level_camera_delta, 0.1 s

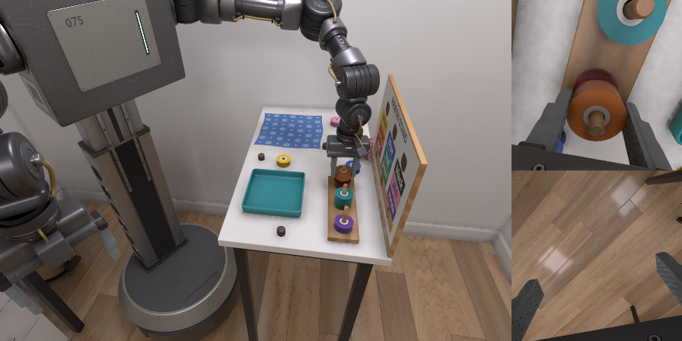R -298 403 258, 0 100 0, 68 0 73, 110. L 229 601 707, 0 100 -1, -99 0 10, 48. Base. Camera 1451, -4 63 77, 100 6 0

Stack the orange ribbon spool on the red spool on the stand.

R500500500500500500500 L500505500500500500496 B500500500
